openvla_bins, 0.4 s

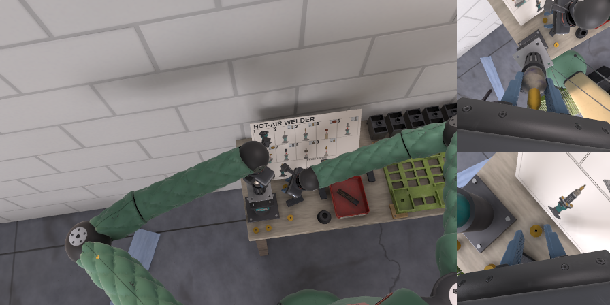R 238 136 1623, -29 20 94, 39 -87 30, 35. L 93 88 1284, 12 37 92, 78 54 -32, 37. Camera 1621, -11 -37 -92

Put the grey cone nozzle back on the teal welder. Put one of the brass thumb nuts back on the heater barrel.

128 128 128 128 128 128 82 129 130 133 128 128 128 67
